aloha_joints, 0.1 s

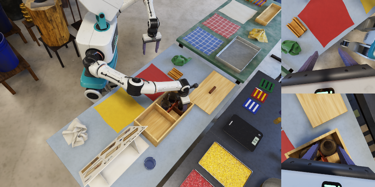R joints 98 32 -115 58 -74 64 7, 650 -281 78, 20 6 -98, 28 -96 0, 73. L joints -65 145 71 115 107 -78 5, 387 122 164, 0 -1 -100, -94 -34 0, 88. Torso joints 368. Base. Camera 374 -951 1211, -2 54 -84, 100 9 4
[-1.140, 2.530, 1.247, 2.012, 1.867, -1.361, 0.092, 0.69, 1.702, 0.558, -2.013, 1.015, -1.300, 1.111, 0.121, 0.57, 0.368, 0.000, 0.000, 0.000]

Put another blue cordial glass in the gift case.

[-1.139, 2.529, 1.247, 2.012, 1.867, -1.361, 0.092, 0.69, 1.729, 0.563, -2.008, 1.027, -1.299, 1.137, 0.126, 0.57, 0.368, 0.000, 0.000, 0.000]
